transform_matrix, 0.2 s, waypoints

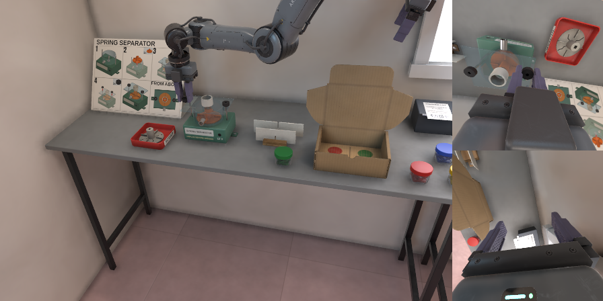R 304 -57 335, 28 19 -94, 89 -43 17, 94. L 356 632 157, 1 0 -100, 39 92 0, 24. Base. Camera -763 559 697, 82 -4 -57, -9 -99 -7
right matrix: 0.370 0.886 0.280 0.304 0.881 -0.430 0.195 -0.057 0.293 0.175 -0.940 0.335; gripper: 0.094
left matrix: -0.920 0.391 0.005 0.356 0.391 0.920 0.000 0.632 -0.005 0.002 -1.000 0.157; gripper: 0.024
base: 0.000 0.000 0.000

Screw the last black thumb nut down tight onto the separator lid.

right matrix: 0.373 0.885 0.278 0.304 0.880 -0.432 0.196 -0.057 0.293 0.172 -0.941 0.335
left matrix: -0.972 -0.237 0.002 0.387 -0.237 0.972 -0.002 0.623 -0.001 -0.002 -1.000 0.155; gripper: 0.014
